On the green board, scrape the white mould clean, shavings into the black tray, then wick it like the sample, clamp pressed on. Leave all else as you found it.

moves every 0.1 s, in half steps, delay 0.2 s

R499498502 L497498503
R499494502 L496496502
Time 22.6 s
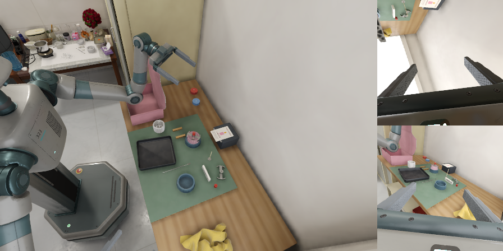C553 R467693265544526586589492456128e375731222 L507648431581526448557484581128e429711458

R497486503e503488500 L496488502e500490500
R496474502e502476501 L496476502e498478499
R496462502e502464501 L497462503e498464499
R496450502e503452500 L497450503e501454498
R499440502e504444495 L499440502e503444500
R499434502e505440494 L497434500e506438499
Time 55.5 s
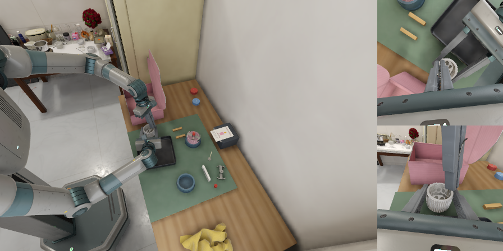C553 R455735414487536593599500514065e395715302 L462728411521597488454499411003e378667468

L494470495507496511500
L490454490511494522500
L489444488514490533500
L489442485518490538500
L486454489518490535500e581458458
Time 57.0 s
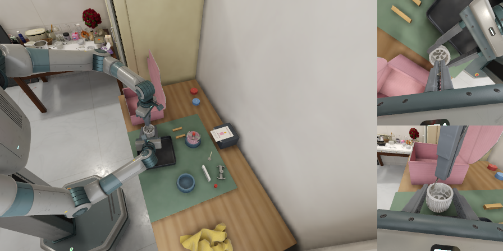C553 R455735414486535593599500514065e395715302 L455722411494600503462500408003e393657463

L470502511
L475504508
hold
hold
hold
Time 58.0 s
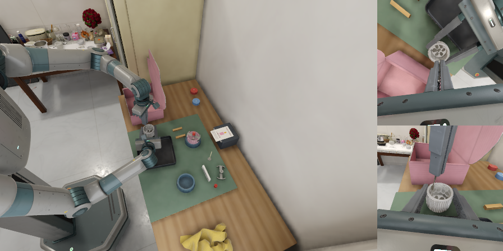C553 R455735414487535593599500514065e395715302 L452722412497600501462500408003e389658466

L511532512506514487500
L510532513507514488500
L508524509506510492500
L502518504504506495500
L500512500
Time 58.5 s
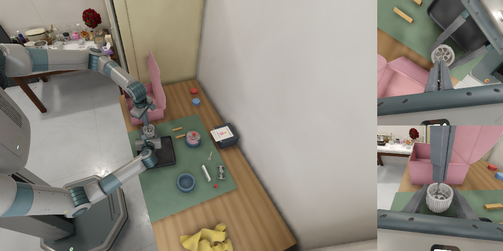C553 R455735414487535593599500514065e395715302 L454728415507600504455507411003e385660467

L498508499
hold
R500502497500500500500
hold
hold
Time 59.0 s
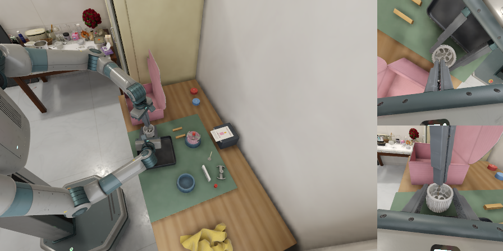C553 R455735414487535593599500514065e395715302 L454729415508600504454508412003e385661467

L495506488496500502500
L489504478492500504500
L484504469486500507500
L479504459482500509500
L479504459481500510500
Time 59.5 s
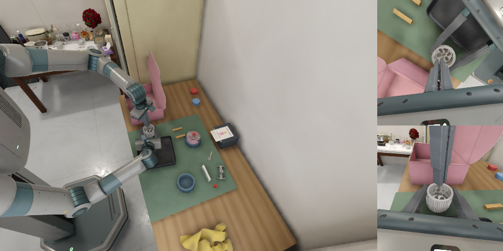C553 R455735414487535593599500514065e395715302 L454729413508600503454506411003e385661467

L479504462482500509500
L491504482492500504500
L502504504501500498500
L509504520508500496500
L517504532515500494500
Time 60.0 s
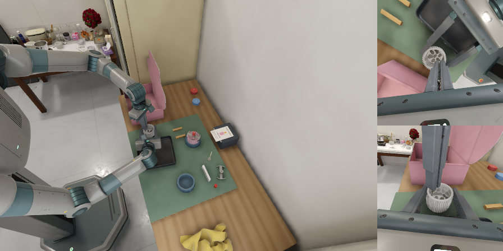C553 R455735414487535593599500514065e395715302 L451729409504600496454498411003e384662467

L521504541520500491500
L521506538519500490500
L509504518509500495500
L497504497500498500500
L488504480492498504500
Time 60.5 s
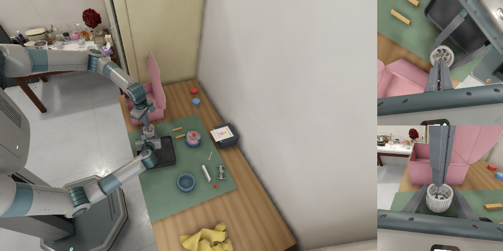C553 R455735414487535593599500514065e395715302 L454729414508600503453506412003e385661467

L480504468486498507500
L476504457482500509500
L476504457481500510500
L488504477489500507500
L502504501502500501500
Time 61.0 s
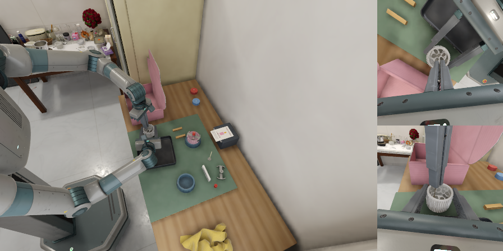C553 R455735414487535593599500514065e395715302 L452729410505600496454499411003e384662467

L510504519509502495500
L516504531514502493500
L519504539519500490500
R500502497 L518504538518500491500
L508504519509498495500
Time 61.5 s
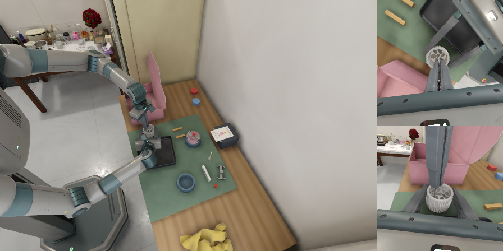C553 R455735414487535593599500514065e395715302 L453729412506600500453503412003e384662467

L497504497500498500500
L487504479495498503500e503502497
L481504466488500508500
L476504457481500510500
L478504458481500510500
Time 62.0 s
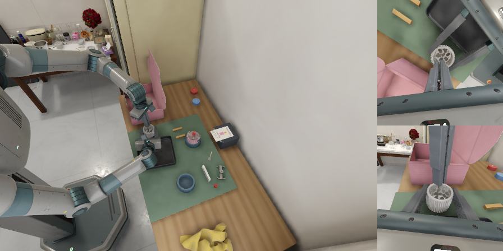C553 R455735414487535593599500514065e395715302 L453729413507600501454505411003e385661467

L486504476489500507500
L500504497499500502500
L507504514505500497500
L512504523509500495500
L517504532515500491500
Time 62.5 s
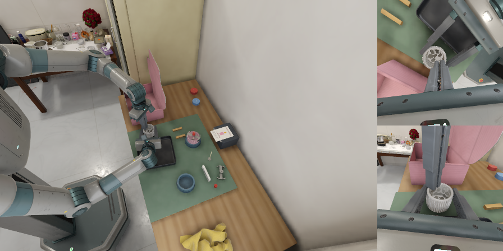C553 R455735414487535593599500514065e395715302 L451729409504600496454498411003e384662467

L519504534518500491500
L512496526
L509490515
L515488504505500494500
L523490498502502491500
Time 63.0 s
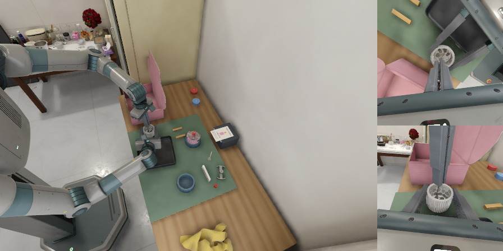C553 R455735414487535593599500514065e395715302 L454728415508600504454507411003e385660468

L521500497
L512508495499500494500
L500510487496500499500
L489508478492500504500
L485504472488500505500
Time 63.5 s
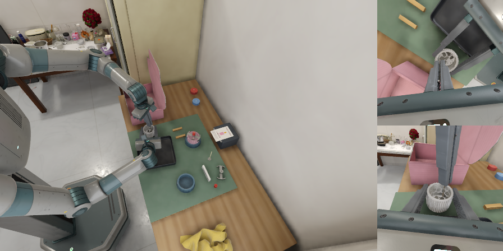C553 R455735414487535593599500514065e395715302 L458729414512599504454509412003e385661467

L483504468486500507500
L486504473488500505500
L490504481491500505500
hold
hold
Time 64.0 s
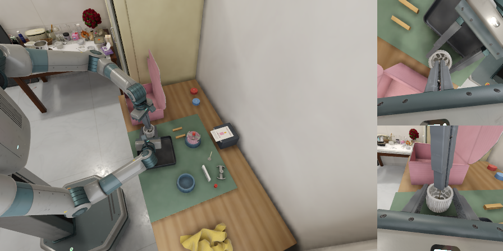C553 R455735414487535593599500514065e395715302 L456729410510600498454503411003e385662467

hold
L490504484493500505500
L485504474489500507500
L481504466485500509500
L483504468484500507500
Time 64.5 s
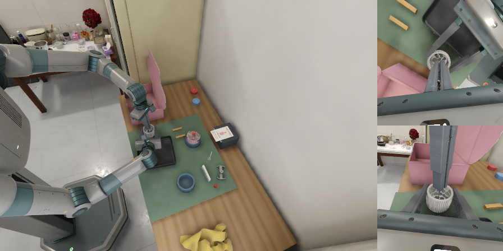C553 R455735414487535593599500514065e395715302 L455729409508600496454500411003e385662466

L491504482492500504500
L502504504500500500500
L509504520508500496500
L516504531514500493500
L519504539518500491500
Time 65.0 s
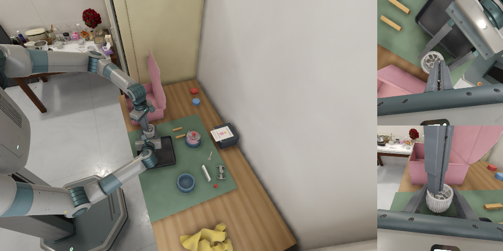C553 R455735414487535593599500514065e395715302 L454729406506599492454496411003e384663466

L521504541520500491500
L521506541520500491500
L518506538518500491500
L508506519509500495500
L497504500501498498500
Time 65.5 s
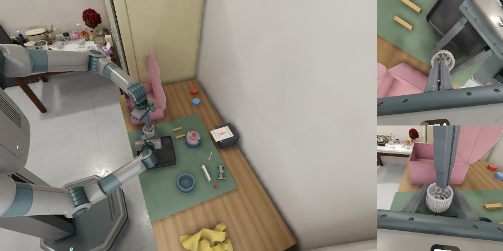C553 R455735414487535593599500514065e395715302 L457729413511599502453507412003e385661467

L488504483495498503500
L483504470489498507500
L478504461484500510500
L476504457480500512500
L476504457478500511500
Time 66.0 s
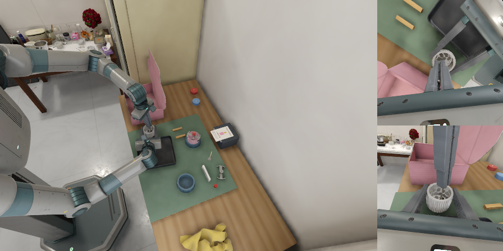C553 R455735414487535593599500514065e395715302 L456729411510599500455505411003e385662466

L478504461481500510500e496506499
L488504480491502505500
L500504503501502498500
L510504519508502496500
L516504531514500493500
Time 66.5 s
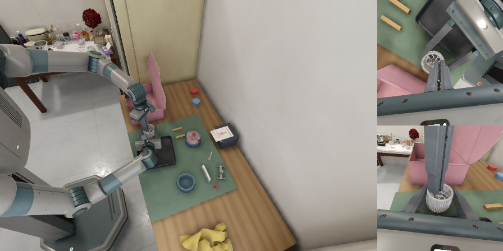C553 R455735414487535593599500514065e395715302 L453729406506599492454496411003e385663466

L519504539518498491500
L519504539520498491500
L521506541520500491500
L518506538518500491500
L508504519509500495500
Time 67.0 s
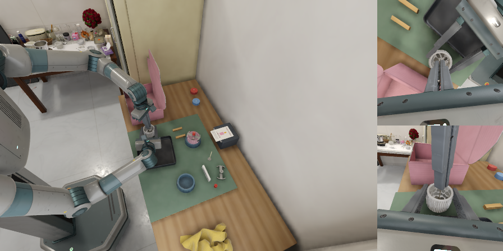C553 R455735414487535593599500514065e395715302 L457729412510599501454506411003e385661467

L497504500500498500500
L488504483493498502500
L483504470488500505500
L476504460485500509500
L476504457481500510500
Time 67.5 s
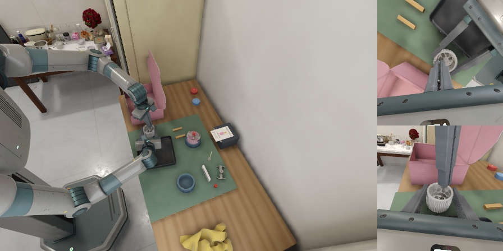C553 R455735414487535593599500514065e395715302 L457729413512599502455507411003e385661467

L477504455480500512500
L479504459481500510500
L489504478491500505500
L498504499499502502500
L507504514505502497500
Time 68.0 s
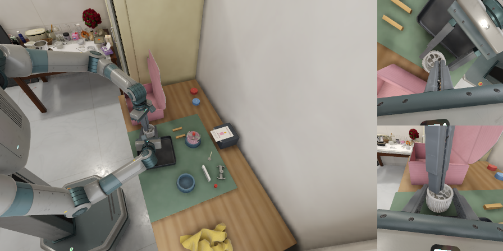C553 R455735414487535593599500514065e395715302 L453729406506599492455496411003e385663466

L512504526509500495500
L516504534515500491500
L518504535518500491500
L518504535518500491500
L518504535518498491500
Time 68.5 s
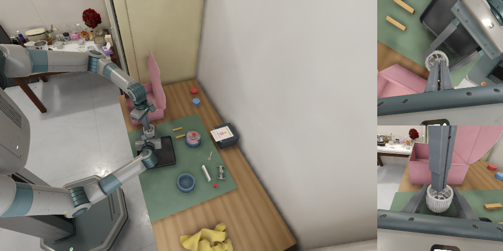C553 R455735414487535593599500514065e395715302 L455729410509600497453501412003e385662466

L513504529514498493500
hold
hold
hold
hold
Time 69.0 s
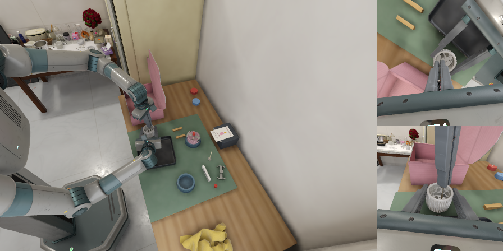C553 R455735414487535593599500514065e395715302 L457729413512599502454507412003e385661467

hold
L502504507
hold
hold
L501496506
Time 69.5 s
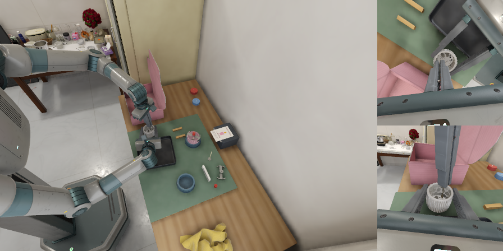C553 R455735414487535593599500514065e395715302 L457729414512599502454508412003e385661467

L502490501
L508488491498500496500
L514490480492500494500
L514498483
L509506489
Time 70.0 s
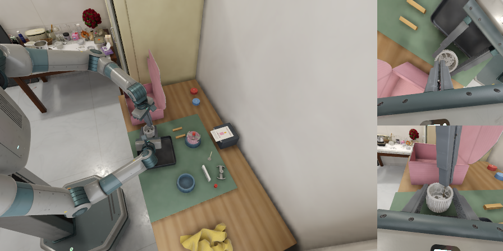C553 R455735414487535593599500514065e395715302 L459727413514599502454508411003e385661467

L504508495
L500510497
hold
hold
hold
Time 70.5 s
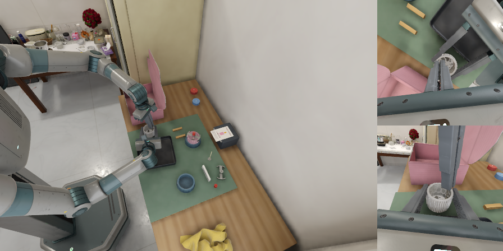C553 R455735414487535593599500514065e395715302 L460729412515599501455508411003e385662466

L495504488496502502500
L488504477491500505500
L483504468486500507500
L479504462482500509500
L479504462482502509500
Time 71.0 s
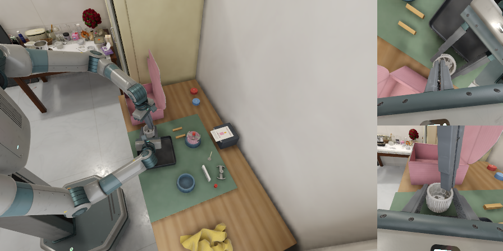C553 R455735414487535593599500514065e395715302 L459729410514599498455505411003e385663466

L481504466482502509500
L491504485492502504500e502500501
L503504505503500500500
L512504520509500495500
L517504532516500493500
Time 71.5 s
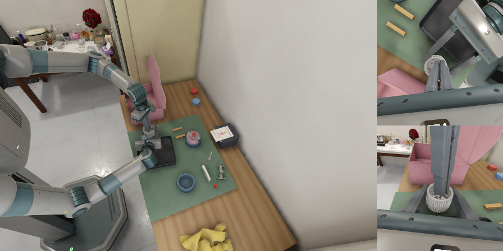C553 R455735414487535593599500514065e395715302 L457729406511599491454497411003e385663466

L519504539519500490500
L518506538518498491500
L509504520509498495500
L498504499501498498500
L488504480495498503500
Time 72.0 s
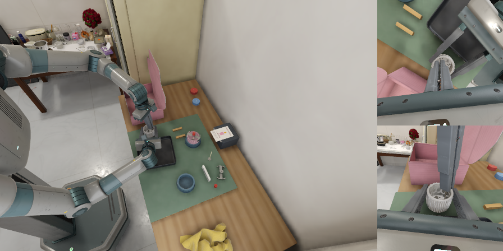C553 R455735414487535593599500514065e395715302 L460729411514599498454505412003e385662467

L483504468488500505500
L476504457482502509500
L478504458481502510500
L488504477489500507500
L498504499499500502500
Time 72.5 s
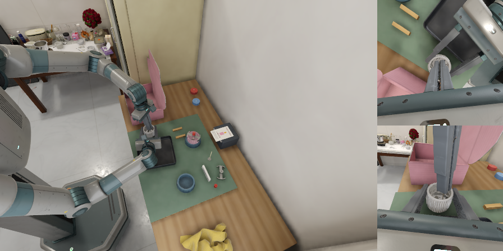C553 R455735414487535593599500514065e395715302 L457729407512599493454499411003e385663466

L507504514507500498500
L512504526512500495500
L517504532515500491500
L518504535516500493500
L512496526514500493500
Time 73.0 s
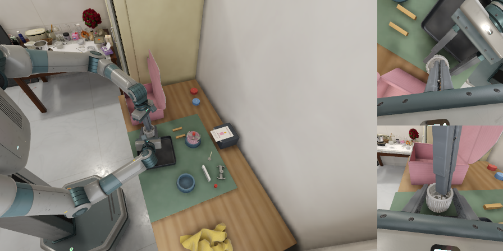C553 R455735414487535593599500514065e395715302 L458729408512599495454501411003e385663466

L503490518
L479488516509498505500
L459490518507498514500
L462500515
L475508505504500508500
